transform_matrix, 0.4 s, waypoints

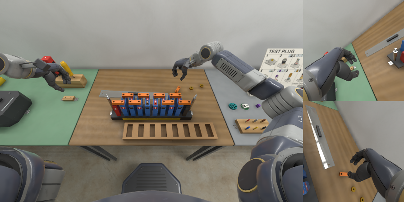R 618 -162 161, 0 0 -100, 80 60 0, 30, tips 15 24 125, 24 69 126, 6 69 126, -10 40 66, -22 39 60. L 450 382 263, 0 0 -100, -100 0 0, 29, tips 14 -25 124, 24 -69 125, 6 -69 125, -10 -40 66, -21 -39 60. Base. Head 0 54. Camera 106 0 626, 58 0 -81, 0 -100 0
right matrix: -0.598 0.802 -0.005 0.618 0.802 0.598 -0.001 -0.162 0.002 -0.004 -1.000 0.161; gripper: 0.030; thumb: 0.015 0.024 0.125; index: 0.024 0.069 0.126; middle: 0.006 0.069 0.126; ring: -0.010 0.040 0.066; little: -0.022 0.039 0.060
left matrix: 0.001 -1.000 -0.002 0.450 -1.000 -0.001 -0.001 0.382 0.001 0.002 -1.000 0.263; gripper: 0.029; thumb: 0.014 -0.025 0.124; index: 0.024 -0.069 0.125; middle: 0.006 -0.069 0.125; ring: -0.010 -0.040 0.066; little: -0.021 -0.039 0.060
base: 0.000 0.000 0.000
head: -0.001 0.949

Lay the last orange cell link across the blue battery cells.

right matrix: -0.809 0.588 0.005 0.647 0.588 0.809 -0.005 -0.186 -0.007 -0.001 -1.000 0.091; middle: 0.006 0.069 0.125; little: -0.021 0.039 0.059
left matrix: 0.001 -1.000 -0.003 0.450 -1.000 -0.001 -0.001 0.382 0.001 0.003 -1.000 0.262; thumb: 0.015 -0.024 0.124
